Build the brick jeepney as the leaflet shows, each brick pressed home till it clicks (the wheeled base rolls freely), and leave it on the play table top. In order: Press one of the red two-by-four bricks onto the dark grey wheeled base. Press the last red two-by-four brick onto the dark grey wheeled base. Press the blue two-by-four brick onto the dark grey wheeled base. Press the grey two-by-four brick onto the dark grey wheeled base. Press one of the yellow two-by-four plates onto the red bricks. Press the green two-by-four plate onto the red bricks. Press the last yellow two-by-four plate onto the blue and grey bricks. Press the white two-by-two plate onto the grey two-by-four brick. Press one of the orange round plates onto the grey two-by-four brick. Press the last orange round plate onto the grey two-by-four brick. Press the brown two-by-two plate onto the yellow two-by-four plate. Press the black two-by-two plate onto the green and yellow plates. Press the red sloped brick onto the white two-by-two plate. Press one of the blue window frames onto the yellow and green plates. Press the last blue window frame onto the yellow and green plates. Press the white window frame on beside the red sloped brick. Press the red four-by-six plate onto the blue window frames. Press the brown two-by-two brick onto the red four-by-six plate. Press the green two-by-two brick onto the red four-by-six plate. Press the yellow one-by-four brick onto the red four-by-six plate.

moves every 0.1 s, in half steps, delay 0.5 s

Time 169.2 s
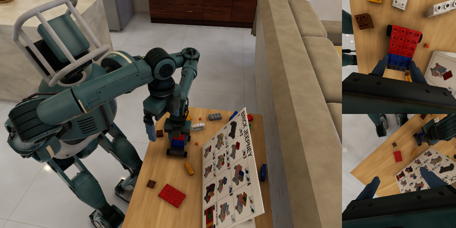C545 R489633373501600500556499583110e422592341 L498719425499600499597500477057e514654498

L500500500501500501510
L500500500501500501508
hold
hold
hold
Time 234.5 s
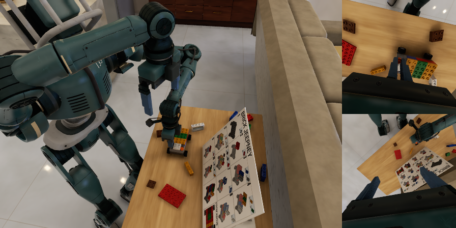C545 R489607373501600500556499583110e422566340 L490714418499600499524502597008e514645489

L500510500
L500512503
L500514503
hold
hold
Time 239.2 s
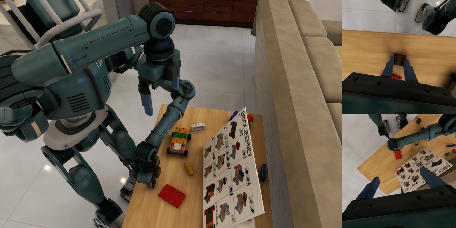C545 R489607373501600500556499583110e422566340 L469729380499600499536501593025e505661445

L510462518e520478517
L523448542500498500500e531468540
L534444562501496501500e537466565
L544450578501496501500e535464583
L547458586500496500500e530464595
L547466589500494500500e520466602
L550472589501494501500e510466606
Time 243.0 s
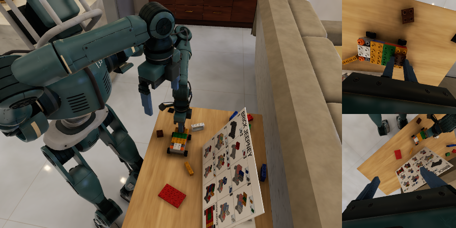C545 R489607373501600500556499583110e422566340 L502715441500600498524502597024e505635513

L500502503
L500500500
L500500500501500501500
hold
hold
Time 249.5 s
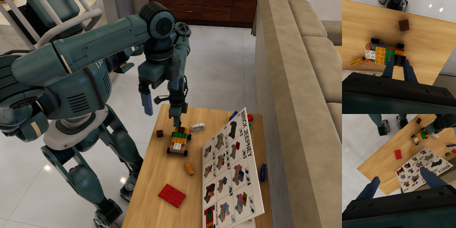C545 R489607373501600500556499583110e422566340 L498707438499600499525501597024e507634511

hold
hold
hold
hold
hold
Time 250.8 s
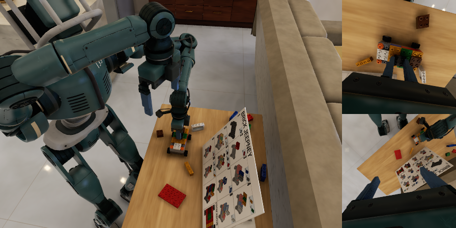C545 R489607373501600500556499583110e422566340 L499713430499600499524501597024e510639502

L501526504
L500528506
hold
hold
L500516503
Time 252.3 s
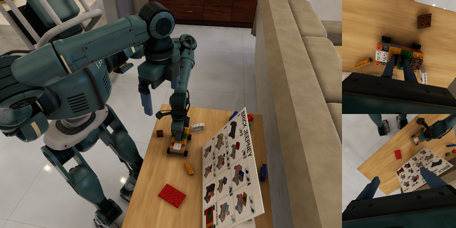C545 R489607373501600500556499583110e422566340 L499715430499600499524501597024e510640502

hold
L500484500
L500468500
L500464500
L500472500
L500484500
hold
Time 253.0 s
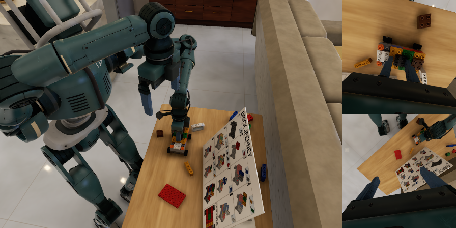C545 R489607373501600500556499583110e422566340 L499715430499600500524501597032e510640502

hold
hold
B499501499
B497503496
B493506492
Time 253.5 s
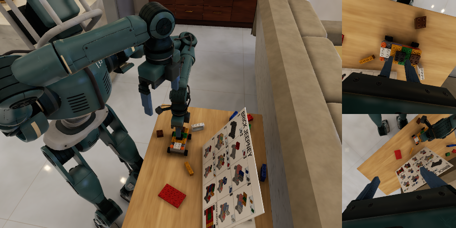C545 R489607373501600500556499583110e422566340 L499708430499600499524501597032e510637503

B490509488
B486512484
B483515480
B480518476
B477521473
B474523469
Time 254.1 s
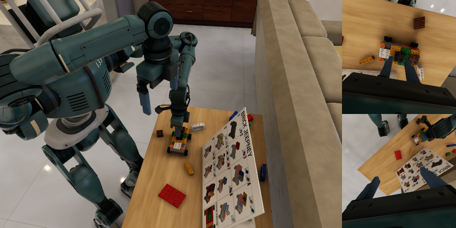C545 R487607375501600500558499582110e420566343 L498708431499600499526501597032e511637504

B471526466
B469529463
B467531460
R501500501 B465533457
B463535455
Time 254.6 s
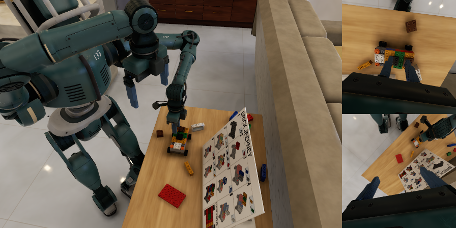C545 R478607382501600500565499576110e408566357 L495708437499600500535501594032e514637508

B461536453
B459538450
B459539450
B458540449
B457541448
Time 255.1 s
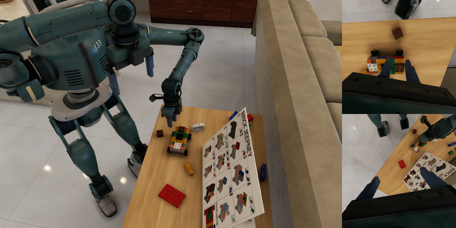C545 R465607395501600500576499565110e392566381 L490708447499600500549501587032e521637515

B457541447
B457541447
B457541447
B457541447
L500500500499500501500 B457540448
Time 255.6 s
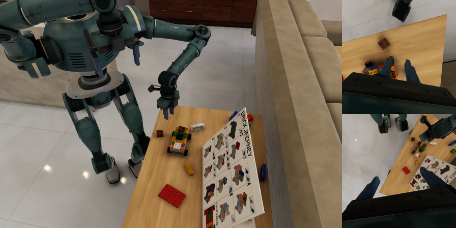C545 R452607415501600500587499549110e378566415 L487708461499600500565501576032e530637521

B458539449
B460538451
B461537452
B463535454
B464533457
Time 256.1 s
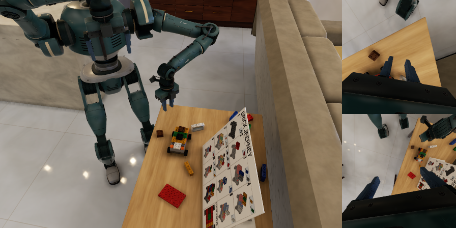C545 R443607437501600500595499530110e370566452 L486708475498600500579501561032e541637525

B466531460
B468529462
B472527465
B474524469
B477521472
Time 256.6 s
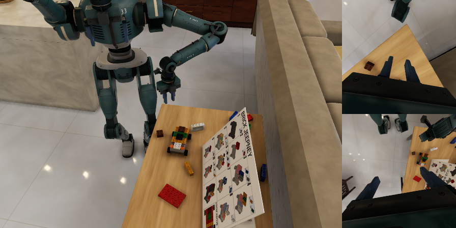C545 R439607456501600500599499514110e370566480 L488708486498600500588502548032e549637527

B480518476
B483515479
B486512483
B489510487
B492507492
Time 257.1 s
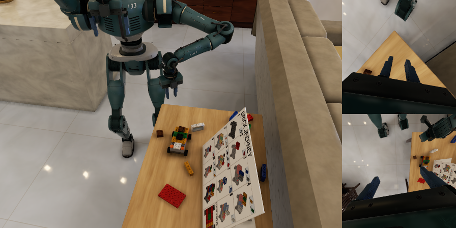C545 R438607473501600499600499500110e374566510 L491708496498600500594502534032e558637528

B496503496
B499501498
B500503498
B500506497
B499509495
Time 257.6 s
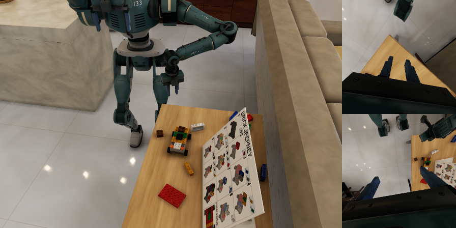C545 R439607480501600499600499494110e376566521 L493708500498600500596502529032e562637527

B499512493
L500500500 B499516490
B499519489
B499521487
B499523486
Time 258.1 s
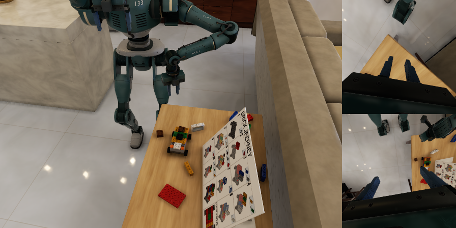C545 R440607480501600500600499492110e378566521 L494708499498600500596502528032e563637526

L500500500 B499526484
B499528483
B499530482
B499533480
B499535479
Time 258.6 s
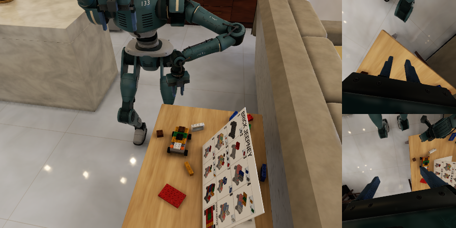C545 R445607480501600499599499488110e386566524 L501708497498600500597502523032e571637520

B499535479
B499536478
B499537477
B499539477
B499539477
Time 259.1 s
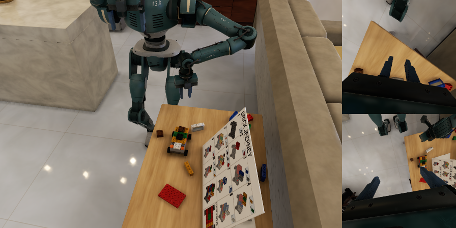C545 R455607479501600499598499481110e399566527 L512708492498600501599502516032e584637510

B499539477
B499538477
B499538476
B499538476
B499537478
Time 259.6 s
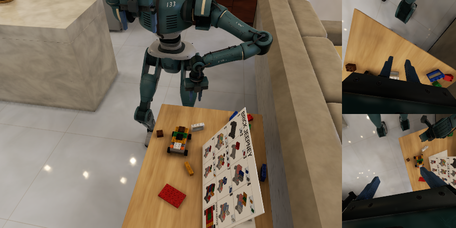C545 R467607477501600499596499472110e415566530 L524708485498600501600502508032e597637497

B499537479
B499535479
B499533479
B499531481
B499530482
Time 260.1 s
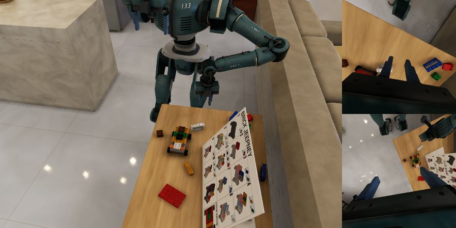C545 R478607474500600499593499464110e431566531 L536708477498600501600502499032e610637482

B499527484
B499525485
B499522486
B499520488
B499517490
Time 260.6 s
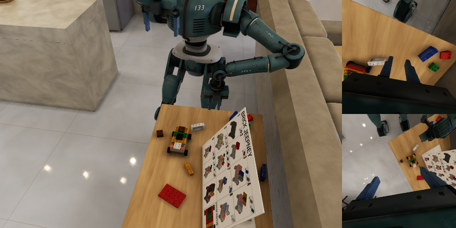C545 R487607471500600499591499458110e443566531 L545708469498600501600502492032e618637471

B499514492
B499510493
B500508495
B500505497
hold
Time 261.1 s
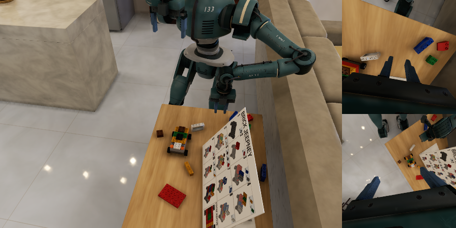C545 R494607468500600499588499452110e454566531 L552708463498600501599502486032e626637459

hold
L501498501500502500500
L507492501500512500500
L516484504500522500513
L533484510500530500500
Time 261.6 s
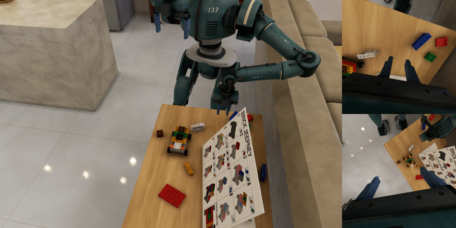C545 R496607467500600499587499451110e457566530 L553708461498600501599502484032e627637456

L550488515500536500500
L562496520500538500500
L566504521500536500500
L568514520499536499500
L566520521499538499500
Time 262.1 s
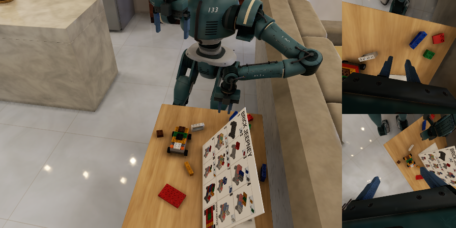C545 R496607467500600499587499451110e457566530 L557705463498600501595502470043e631635459

L564526518500538500500
L564532518501538499500
L558538518501538499500
L550542515500536500500
L540542511500536500500
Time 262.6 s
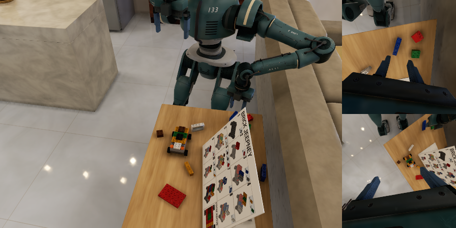C545 R496607467500600499587499451110e457566530 L574707468498600500579502439045e646628471

L527540507499536499500
L516532504499532499500
L508520503500524500500
L504510501500514500500
L500502500
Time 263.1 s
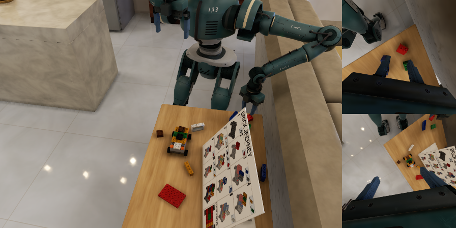C545 R496607467500600499587499451110e457566530 L589717473498600501553502415045e653624481

hold
hold
hold
L499514499
L497528497500502503494
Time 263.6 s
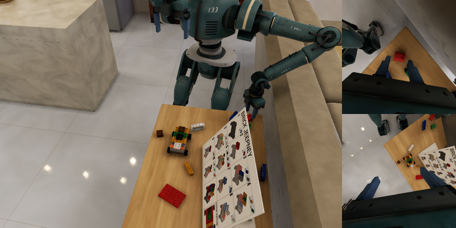C545 R496607467500600499587499451110e457566530 L591722474499600501536501407045e653624480

L499530499
L500524500500500500500
L500516500
L500508500
hold
hold
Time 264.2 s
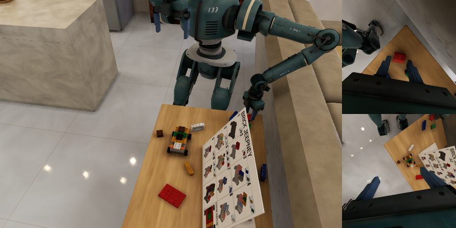C545 R496607467500600499587499451110e457566530 L591727473497600501535502406039e652626478

L500500500500500500460
hold
hold
hold
hold
hold
